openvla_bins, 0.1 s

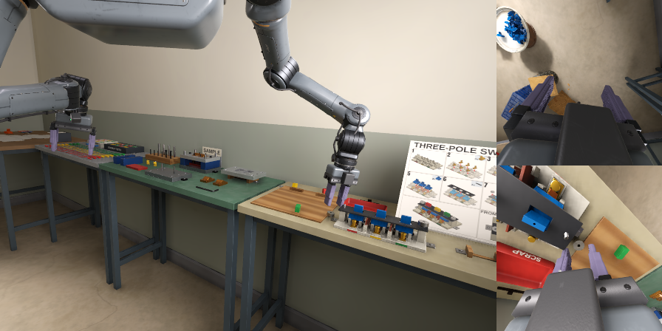R 289 122 866, -16 95 27, -97 -10 -23, 36. L -598 -56 879, -26 92 29, 89 11 44, 94. Base. Camera 334, 5 -98 -21

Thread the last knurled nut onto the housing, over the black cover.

128 129 129 128 128 128 97 128 128 128 128 128 128 255 128 128 128
